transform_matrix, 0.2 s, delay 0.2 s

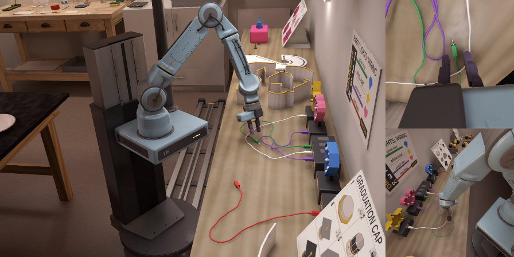R 409 280 59, 32 -10 -94, -28 -96 0, 24. Base. Camera 1307 -903 888, -65 59 -48, 70 72 -7
matrix: 0.904 -0.281 0.322 0.409 -0.264 -0.960 -0.097 0.280 0.336 0.003 -0.942 0.059; gripper: 0.024
base: 0.000 0.000 0.000

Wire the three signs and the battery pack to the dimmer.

matrix: 0.905 -0.279 0.321 0.408 -0.261 -0.960 -0.098 0.281 0.336 0.005 -0.942 0.047
